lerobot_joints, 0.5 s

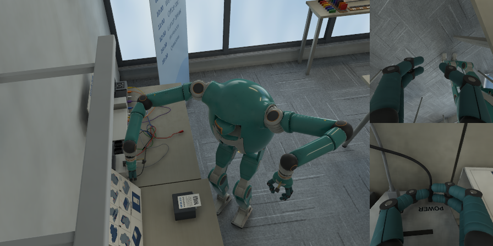R joints 75 69 -64 81 81 -70 -20, 577 -363 781, 14 1 -99, 64 76 9, 4, tips 0 -13 130, 12 9 129, -12 9 131. L joints 84 115 -61 122 -69 82 -60, 361 404 986, 1 -5 -100, 1 -100 5, 30, tips 0 24 145, 12 -23 146, -12 -23 146. Torso joints 432. Base. Camera 1308 632 2312, -57 -45 -69, -59 81 -5
{"right_j1.pos": 74.6, "right_j2.pos": 68.7, "right_j3.pos": -63.6, "right_j4.pos": 80.7, "right_j5.pos": 80.5, "right_j6.pos": -70.2, "right_j7.pos": -19.7, "right_grip.pos": 3, "right_thumb_x.pos": 0.0, "right_thumb_y.pos": -12.5, "right_thumb_z.pos": 129.9, "right_index_x.pos": 11.5, "right_index_y.pos": 8.5, "right_index_z.pos": 129.3, "right_middle_x.pos": -11.5, "right_middle_y.pos": 8.5, "right_middle_z.pos": 130.8, "left_j1.pos": 83.6, "left_j2.pos": 114.7, "left_j3.pos": -60.8, "left_j4.pos": 121.7, "left_j5.pos": -68.7, "left_j6.pos": 81.8, "left_j7.pos": -59.8, "left_grip.pos": 24, "left_thumb_x.pos": 0.0, "left_thumb_y.pos": 24.3, "left_thumb_z.pos": 145.4, "left_index_x.pos": 11.5, "left_index_y.pos": -22.9, "left_index_z.pos": 146.5, "left_middle_x.pos": -11.5, "left_middle_y.pos": -22.9, "left_middle_z.pos": 146.4, "t1.pos": 432.4, "forward.pos": 0.0, "left.pos": 0.0, "turn_left.pos": 0.0}

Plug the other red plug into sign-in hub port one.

{"right_j1.pos": 74.9, "right_j2.pos": 69.4, "right_j3.pos": -63.3, "right_j4.pos": 82.2, "right_j5.pos": 80.7, "right_j6.pos": -70.9, "right_j7.pos": -19.0, "right_grip.pos": 14, "right_thumb_x.pos": 0.0, "right_thumb_y.pos": -18.1, "right_thumb_z.pos": 129.8, "right_index_x.pos": 11.5, "right_index_y.pos": 16.8, "right_index_z.pos": 131.2, "right_middle_x.pos": -11.5, "right_middle_y.pos": 16.7, "right_middle_z.pos": 130.2, "left_j1.pos": 83.5, "left_j2.pos": 114.8, "left_j3.pos": -60.8, "left_j4.pos": 121.7, "left_j5.pos": -68.7, "left_j6.pos": 81.8, "left_j7.pos": -59.8, "left_grip.pos": 24, "left_thumb_x.pos": 0.0, "left_thumb_y.pos": 24.1, "left_thumb_z.pos": 145.3, "left_index_x.pos": 11.5, "left_index_y.pos": -22.9, "left_index_z.pos": 146.4, "left_middle_x.pos": -11.5, "left_middle_y.pos": -23.6, "left_middle_z.pos": 146.2, "t1.pos": 432.4, "forward.pos": 0.0, "left.pos": -0.1, "turn_left.pos": 0.0}
